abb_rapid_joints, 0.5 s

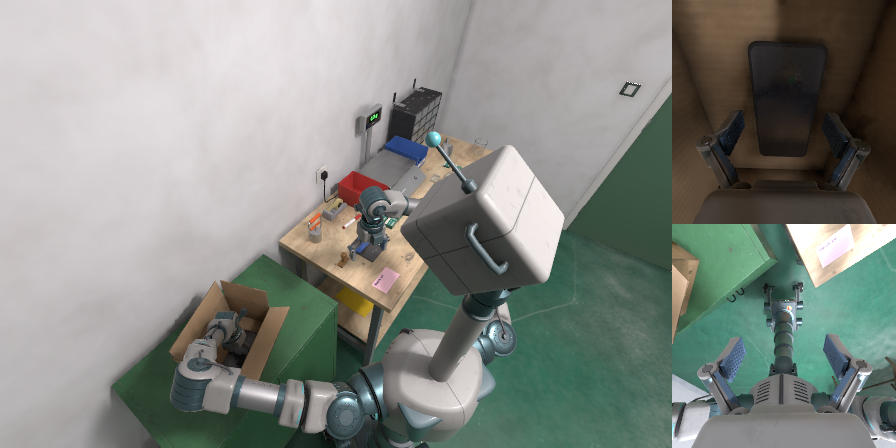R joints 118 17 -74 91 -62 111 -96, 383 -15 425, 0 0 -100, 0 -100 0, 96. L joints -53 119 19 98 104 -50 -16, 434 464 23, 2 0 -100, -62 -78 -1, 96. Torso joints 429. Base. Camera -166 342 1217, 64 -28 -72, -39 -92 1
T_ROB_R: MoveAbsJ [117.7,16.9,-74.1,91.3,-61.7,111.1,-96.4], vmax, fine, tool0;
T_ROB_R: g_MoveTo 96.0;
T_ROB_L: MoveAbsJ [-53.3,119.5,19.3,98.3,104.1,-50.0,-16.4], vmax, fine, tool0;
T_ROB_L: g_MoveTo 96.0;
Set_torso [428.5];
Set_base [0.0,0.0,0.0];

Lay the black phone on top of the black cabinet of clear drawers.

T_ROB_L: MoveAbsJ [-54.1,119.6,19.4,98.3,104.0,-49.4,-16.3], vmax, fine, tool0;
Set_base [-0.1,-0.1,0.0];
